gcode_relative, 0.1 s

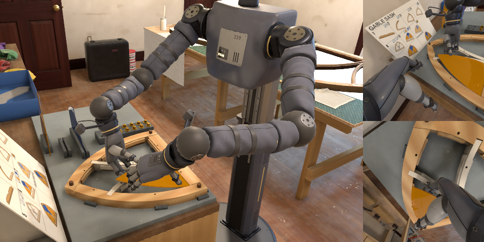R 581 23 104, -19 88 -43, 10 -42 -90, 67, tips 6 -6 124, 21 75 127, 3 78 127, -9 40 66, -21 39 60. L 612 197 194, -31 -22 -93, -66 75 4, 96, tips 15 12 123, 21 -106 124, 4 -106 125, -13 -107 122, -28 -104 102. Base. Camera 1055 768 761, -60 -65 -47, -75 66 3

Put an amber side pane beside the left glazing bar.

T1 G91 G1 X0.0 Y0.0 Z0.0 A0.0 B0.0 C0.0 S85.4
T1 M100 (thumb) -0.1 -1.3 -0.8
